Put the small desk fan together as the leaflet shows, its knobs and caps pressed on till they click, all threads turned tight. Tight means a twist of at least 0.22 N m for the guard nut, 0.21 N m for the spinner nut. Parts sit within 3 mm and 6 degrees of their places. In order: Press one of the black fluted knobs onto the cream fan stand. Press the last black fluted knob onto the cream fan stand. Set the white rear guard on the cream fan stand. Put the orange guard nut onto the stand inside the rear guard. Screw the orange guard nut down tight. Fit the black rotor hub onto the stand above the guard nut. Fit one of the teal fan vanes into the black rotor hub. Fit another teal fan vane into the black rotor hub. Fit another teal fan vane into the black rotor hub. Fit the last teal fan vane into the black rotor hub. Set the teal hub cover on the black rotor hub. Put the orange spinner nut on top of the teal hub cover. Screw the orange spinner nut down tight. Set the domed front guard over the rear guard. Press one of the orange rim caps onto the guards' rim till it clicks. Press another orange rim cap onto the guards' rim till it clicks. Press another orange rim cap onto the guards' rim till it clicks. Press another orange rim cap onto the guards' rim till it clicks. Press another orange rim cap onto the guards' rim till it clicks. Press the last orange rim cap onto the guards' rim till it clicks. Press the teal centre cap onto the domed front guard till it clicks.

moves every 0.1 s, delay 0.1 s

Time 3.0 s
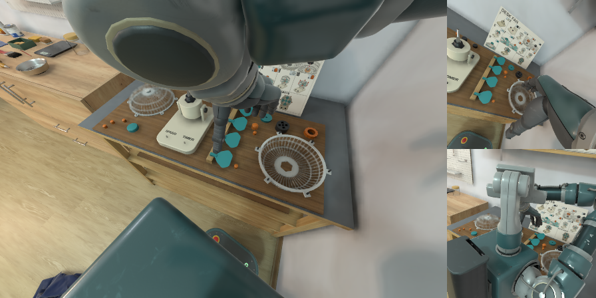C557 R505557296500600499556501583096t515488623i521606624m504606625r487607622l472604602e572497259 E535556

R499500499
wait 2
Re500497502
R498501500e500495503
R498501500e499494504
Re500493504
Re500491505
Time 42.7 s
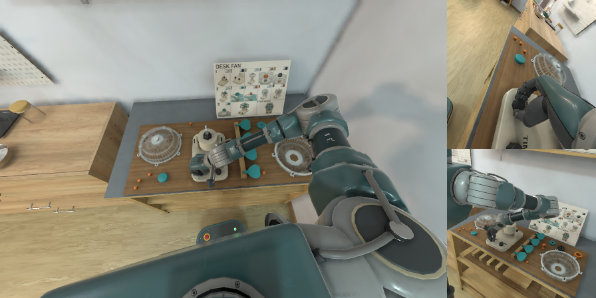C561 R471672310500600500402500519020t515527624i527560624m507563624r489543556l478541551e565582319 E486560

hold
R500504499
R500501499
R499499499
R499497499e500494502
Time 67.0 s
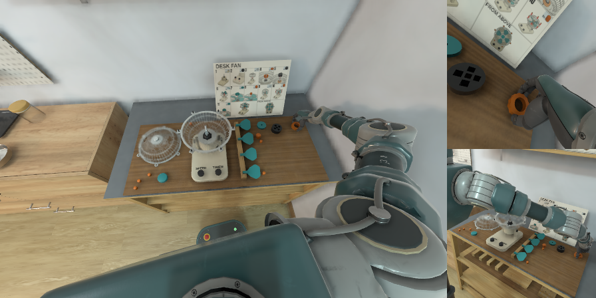C561 R605678388500600500493500600046t515516624i524577625m506576625r490540561l479540556e598582296 E486560

R484478494500494500500
R471474490500489500500r500501497l500500498
R460474486500485500500e514477491
R454475485499482500500r500501498l500500498e510481494
R453476485499481500500e508486493
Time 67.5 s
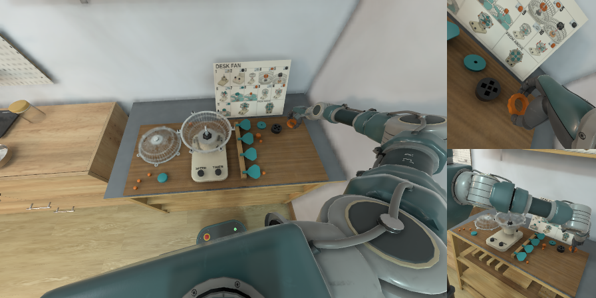C561 R589666383501600500471500596046t515516624i524577625m506576625r490541558l479540553e606570292 E486560

R452476485499481501500e506490495
R452476485500481501500r499501499l500501499
R452477485500481500500
R453477485499481500500
R453477486499482501500
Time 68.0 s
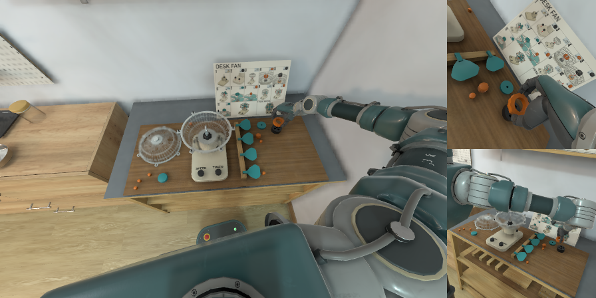C561 R565654376501600500440500580046t515516624i524577625m506576625r490542556l478542551e608565290 E486560

R453477486500482501500
R453477485500481500500
R453477485499481500500e493495511
R453477486499482500500
R453477486500482500500
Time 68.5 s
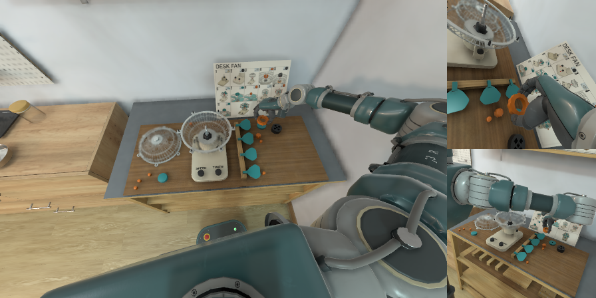C561 R541641368500600500416500555046t515516624i524577625m506576625r490542556l478542551e606563294 E486560

R454478485500481500500
R454478486499481501500
R454480486499482501500e483499519
R453482486500482500500e481498520
R454484486500481500500e478497522
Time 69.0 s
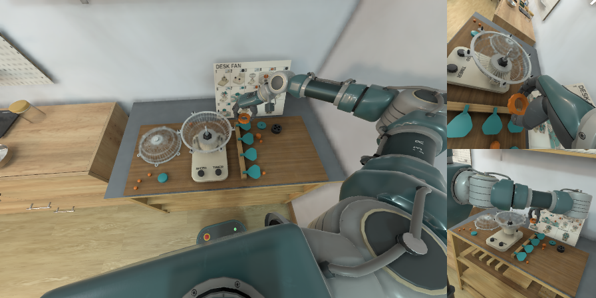C561 R516631361500600500403500523046t515516624i524577625m506576625r490542556l478542551e598563303 E486560

R454487485500481500500e476500522
R454488486500482500500
R454489486500482500500
R455490486500482500500
R456491486500482500500
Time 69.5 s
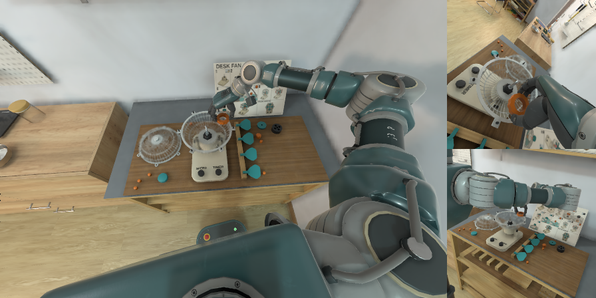C562 R493624353500600500401500488046t515516624i524577625m506576625r490542556l478542551e584563314 E486560

R461492487500485500500e469500517
R468494489500488500500e473497514
R480499493500492500500e481500509
R489503495500495500500e489505504
R495504498
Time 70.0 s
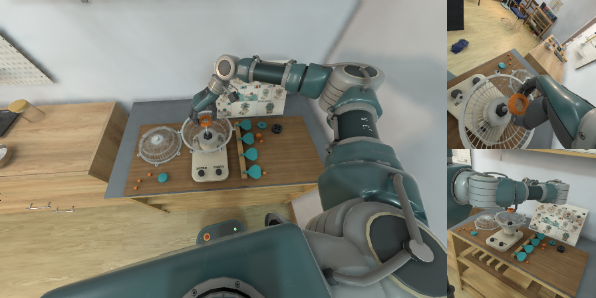C562 R479623349500600500405500468046t515516624i524577625m506576625r490542556l478542551e572563320 E486560

R498505498
R499504499
R499503499
hold
R500501498
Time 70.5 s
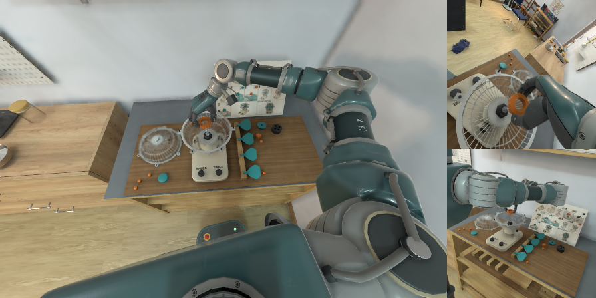C562 R478625349500600500405500468046t515516624i524577625m506576625r490542556l478542551e571564320 E486560

hold
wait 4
R499500499
R500501499
hold
hold
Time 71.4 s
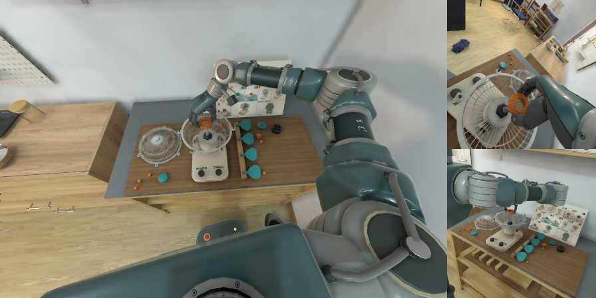C562 R479626349500600500405500468046t515516624i524577625m506576625r490542556l478542551e571565320 E486560

hold
R500504498
R501509498
R501512498
R500511499
R499510498
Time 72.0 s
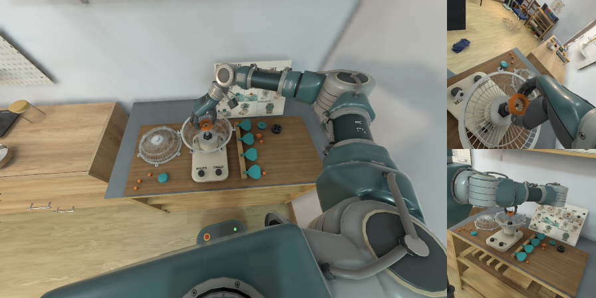C562 R479630349500600500405500468046t515516624i524577625m506576625r490542556l478542551e571567320 E486560

R499510498
R499510499
R499510499
R499511498
R499511498
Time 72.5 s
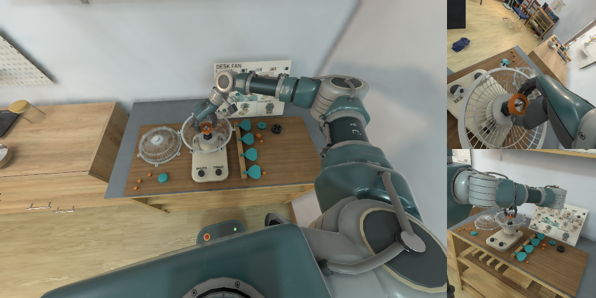C562 R479636348500600500405500468046t515516624i524577625m506576625r490542556l478542551e571570320 E486560

R499510499
R500510499e497502501
R500510499
R499508499
hold
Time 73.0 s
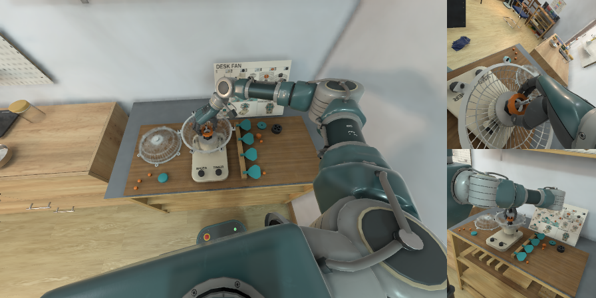C562 R479642349500600500405500468046t515516624i524577625m506576625r490542556l478542551e570572320 E486560

R499501498
hold
hold
hold
R499503499
R498507499
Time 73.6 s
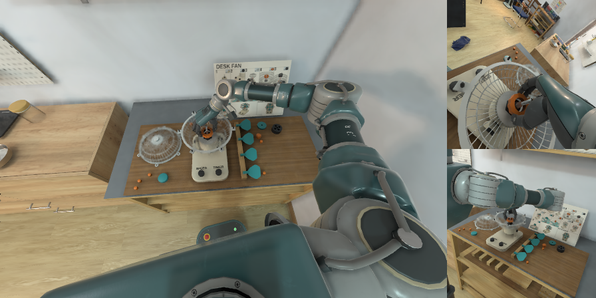C562 R479642348500600500405500468046t515516624i524577625m506576625r490542556l478542551e569573320 E486560

hold
R499501498
hold
hold
hold
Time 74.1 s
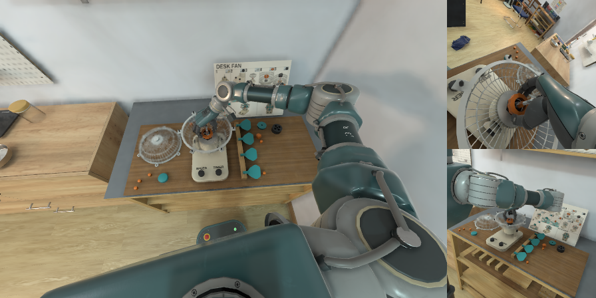C562 R479644348500600500405500468046t515516624i524577625m506576625r490542556l478542551e569573320 E486560

hold
Re500512497
Re500523494
Re500529491
R499500498500499499500e497528491
Re495528490
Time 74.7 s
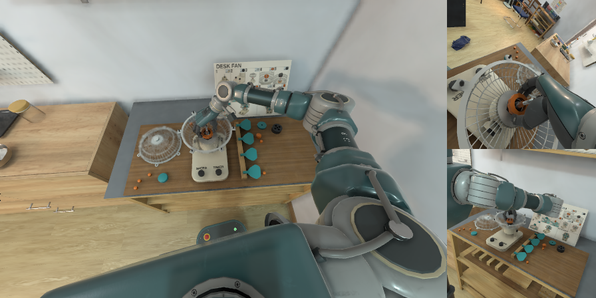C562 R479644348500600500405500468046t515516624i524577625m506576625r490542556l478542551e569584316 E486560

Re494528489
Re493528488
R499500498e491528488
Re489528488
R498499498e487527487
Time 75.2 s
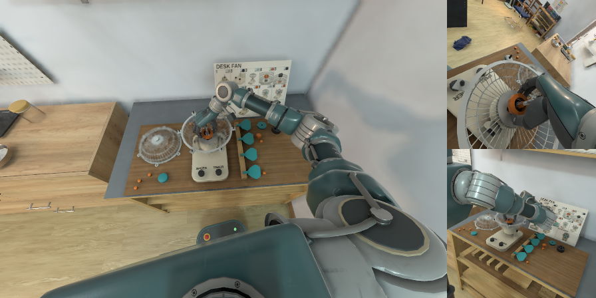C562 R479644348500600500405500468046t515516625i524577625m506576625r490542556l478542551e565599310 E486560

R498499498e484526487
Re482525486
R499500498e480524486
Re478522486
Re483515490
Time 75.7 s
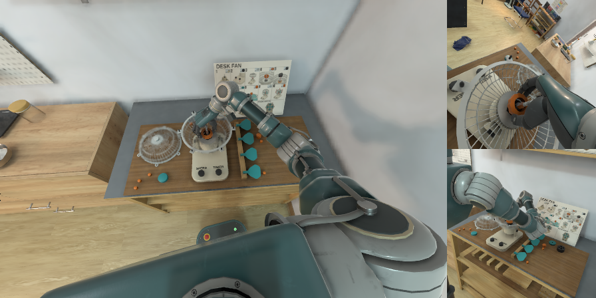C561 R479644349500600500405500468046t515516625i524577625m506576625r490542556l478542551e556612302 E486560

hold
hold
hold
R499502499
R499505499
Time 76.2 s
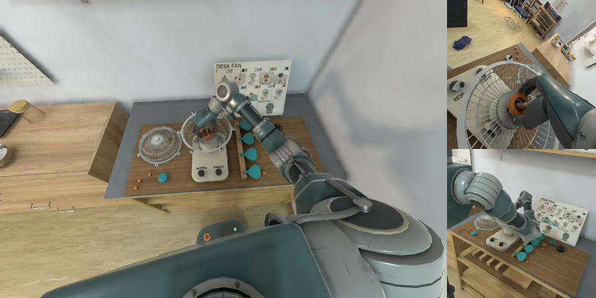C561 R479644349500600500405500468046t515516625i524577625m506576625r490542556l478542551e554614301 E486560

R499507498t500517497m500493499r500501499
R499508498
R498504498
hold
Ri499495499
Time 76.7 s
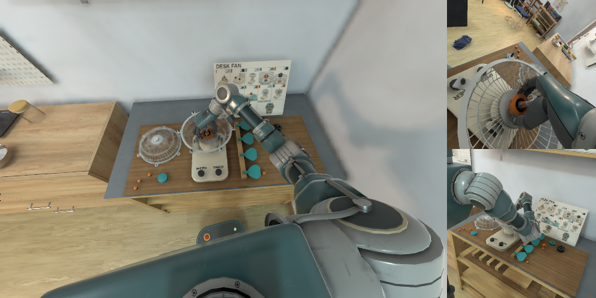C561 R479646349500600500405500468045t515515624i523574625m506575625r490543556l478542551e554614301 E486560

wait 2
R498501498500520500500
R497501498500540500500
R497501498501548500500e511522470
R497501498501549500500
R497501498501549500500
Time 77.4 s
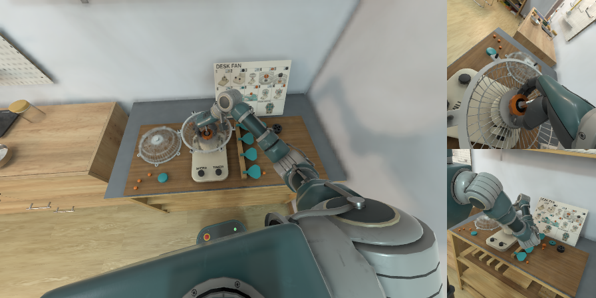C561 R479646349500600500403500522045t513515624i523574625m506575625r490543556l478542551e558622290 E486560

R497501498501549500500e484521471
R498500498501549500500t504518497
R498500497501550500500
R498500497501550500500e478506494
R498500497500549500500e486496511
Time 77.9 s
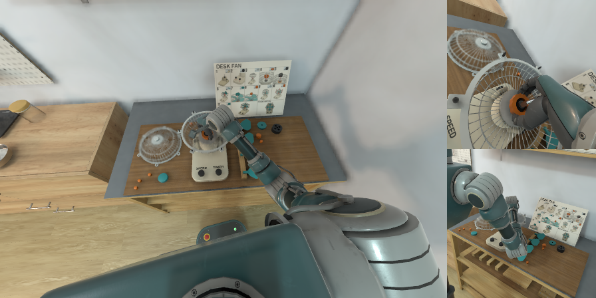C561 R479647349500600500458500591044t513518624i523576625m506578626r490543556l478542551e547631278 E486560

R500500498500549500500t504514497i499492499m500489497e485491521
R499500498501550499500e470493515
R499499498501550499500
R499499497500546500500
R499499496500529500500
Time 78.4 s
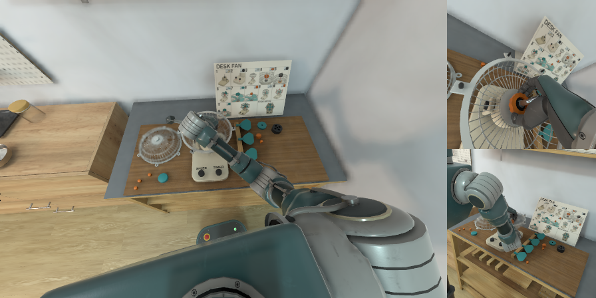C562 R479647349500600500545500589044t517519624i524577625m506578626r490543556l478542551e531628282 E486560

R499498496500511499500t499513498i498490499
hold
R499499496
hold
Rt497513498
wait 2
R501499497t498506499i499495499m500494499
R502498498t501500500i500499500m500499500
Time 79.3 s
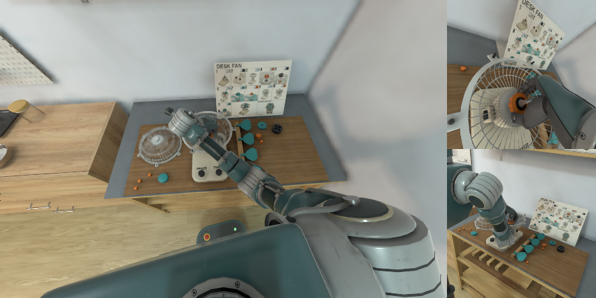C562 R480647349500600500560500580044t517519624i524578626m506579626r490543556l478542551e528628282 E486560

R502498499t500499500i500501500m500501500
Rt500499500i500502500m500502500
Rt499499500i500502500m500503500
R500501499500497500500t499498500i499503500m500503500
R499501499500480500500t498492500i499506500m500505500r500500503l500499502e523502502
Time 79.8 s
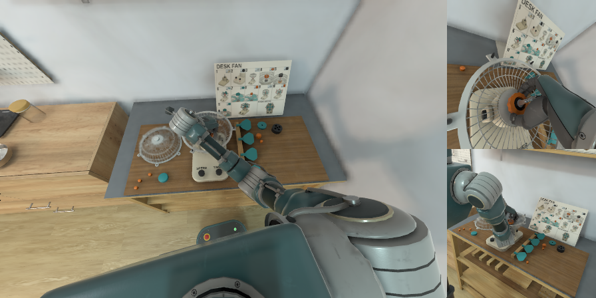C561 R480646350500600500559500580050t518516624i524581626m506581626r490543556l478542551e529628283 E486560

R499501499499460500500t497491500i500505500r500499504l500498505
R500500499499451500500t498494500i500502500r500498507l500499504
R499500499499449500500t499499500
R498500498499448500500r500501504l500500502e551488509
R498499498499448501500r500500502
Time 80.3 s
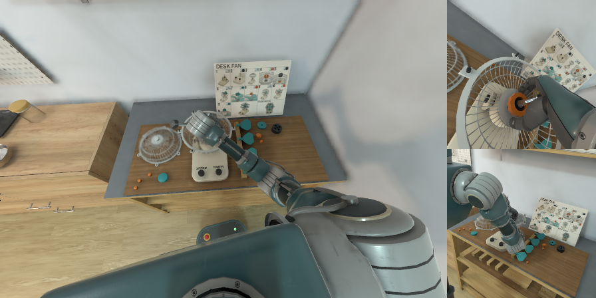C561 R480647350501600499488501599062t516508624i524585626m506585626r490541563l478540556e552626286 E486560

R498499498499449501500r500500502
R498499498500449501500l501500502
R499499498499449501500r500500501
R500498499499449501500r500499501
R499498499499449501500r500499501
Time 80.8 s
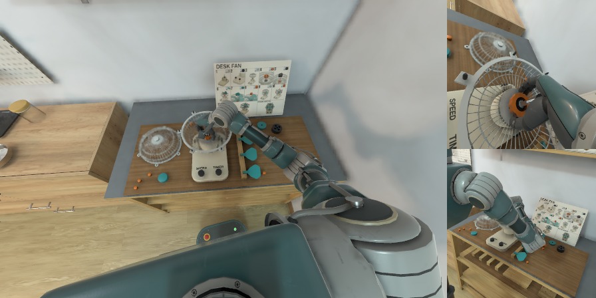C561 R479647349502600500412502548061t516509624i524585626m506585626r490541565l479540558e567614296 E486560

R499498499499450501500l500499501
R499498498498449501500
R499498498498449501500
R499498498499449501500
R499499498499449500500
